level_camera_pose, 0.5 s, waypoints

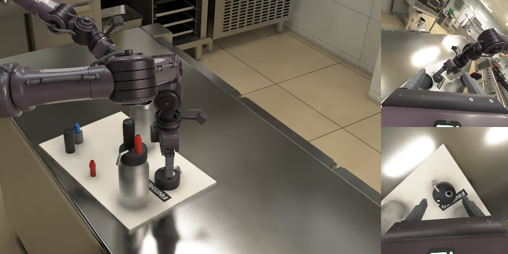R -28 938 1208, 0 100 0, 14 0 -99, 86. L -128 771 1382, 73 34 -59, -34 -56 -75, 92. Base. Camera 1890, 2 56 83, 100 -4 0
R493734552500600500514500401086 L468693596573534441466444425092 B500500500

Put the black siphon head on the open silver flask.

R493735552500600500514500401086 L468696598577514438437499422092
